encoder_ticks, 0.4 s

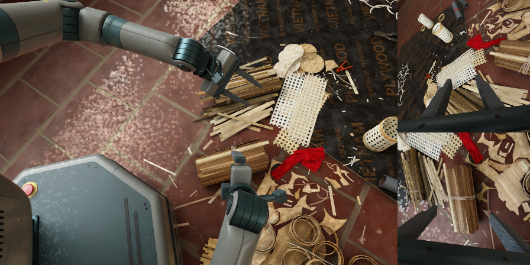R joints 27 6 -55 94 37 -78 73, 489 136 176, 6 46 -89, -25 -85 -46, 128. L joints 7 53 -30 106 33 -40 -21, 604 375 219, 68 -20 -71, -67 -57 -48, 57. Torso joints 214. Camera 409 -15 941, 0 38 -92, 98 -20 -8
2355,2118,1420,3113,2472,1158,2880,128,2125,2654,1711,3253,2428,1593,1810,57,214

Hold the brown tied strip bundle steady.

2370,2055,1298,3092,2280,1125,2898,128,2182,2482,1779,3223,2349,1346,2067,46,214
